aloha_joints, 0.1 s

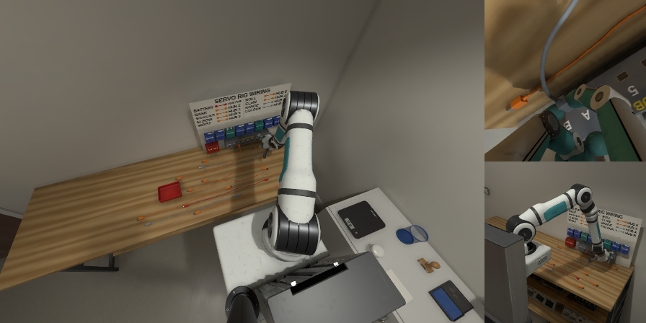R joints 27 61 98 -43 -23 22, 682 -239 64, 65 -3 -76, 76 -3 65, 38, tips 0 28 100, 13 -3 146, 16 22 108, -15 20 107, -10 -2 144. Torso joints 875. Camera 10 161 950, 53 -18 -83, -33 -95 0
[0.466, 1.066, 1.702, -0.751, -0.394, 0.379, 0.24, 0.000, 0.028, 0.100, 0.013, -0.003, 0.146, 0.016, 0.022, 0.108, -0.015, 0.020, 0.107, -0.010, -0.002, 0.144, 0.875]

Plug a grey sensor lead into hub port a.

[0.470, 1.126, 1.617, -0.881, -0.394, 0.476, 0.24, 0.000, 0.028, 0.100, 0.003, -0.002, 0.140, 0.016, 0.022, 0.108, -0.015, 0.021, 0.107, 0.001, -0.002, 0.138, 0.875]
